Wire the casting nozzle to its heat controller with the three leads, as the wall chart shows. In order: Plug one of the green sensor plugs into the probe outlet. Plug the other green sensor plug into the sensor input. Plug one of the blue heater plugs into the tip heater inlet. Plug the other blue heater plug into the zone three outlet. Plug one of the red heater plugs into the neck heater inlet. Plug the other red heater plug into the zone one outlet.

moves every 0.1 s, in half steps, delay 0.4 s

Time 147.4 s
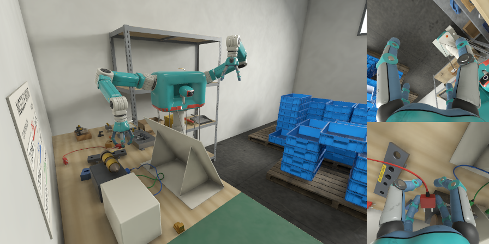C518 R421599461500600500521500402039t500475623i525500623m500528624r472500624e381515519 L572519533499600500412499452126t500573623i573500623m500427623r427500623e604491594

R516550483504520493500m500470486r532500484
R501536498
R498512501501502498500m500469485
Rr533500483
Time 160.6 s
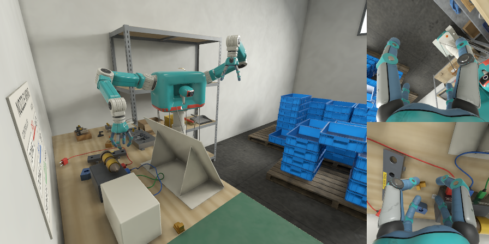C518 R415598463500600499505499400047t500470623i530500623m500531624r470500624e382516518 L572519533499600500412499452126t500573623i573500623m500427623r427500623e604491594

R393502532500478500500
R394504530500476500500
R392510522501476502500
R392518514499476504500
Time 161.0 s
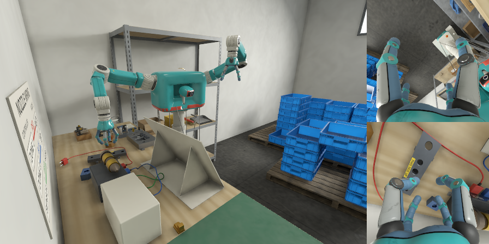C518 R393598471500600500522500402048t500470623i530500623m500531624r470500624e371511531 L572519533499600500412499452126t500573623i573500623m500427623r427500623e604491594

R394530500496476509500
R399538489495476512500
R405542481493478512500
R409544480493478510500
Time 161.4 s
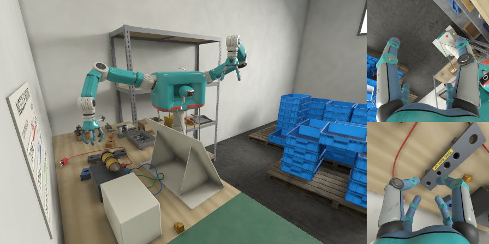C518 R370600476500600500538500408048t500470623i530500623m500531624r470500624e367507538 L572519533499600500412499452126t500573623i573500623m500427623r427500623e604491594

R425536484494482510500
R444526486496486507500
R471512492
R491502498499498502500
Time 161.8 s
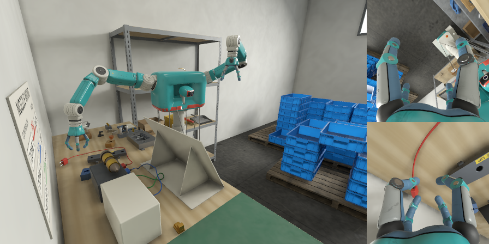C518 R348609474493600495553500415048t500470623i530500623m500531624r470500624e368512535 L572519533499600500412499452126t500573623i573500623m500427623r427500623e604491594

hold
hold
hold
R495514497500498500500t500501500i499500500m500498500r502500500e509512487
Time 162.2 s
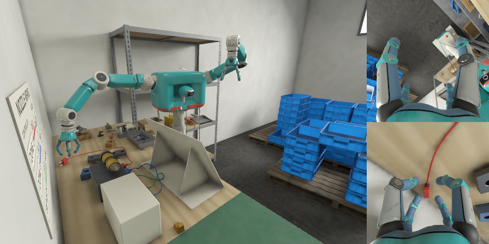C518 R338614471489599492560500420048t500470623i530500623m500531624r470500624e369521531 L572519533499600500412499452126t500573623i573500623m500427623r427500623e604491594

R492528494m500499500r501500500
R495532495
R498530501
R501522502
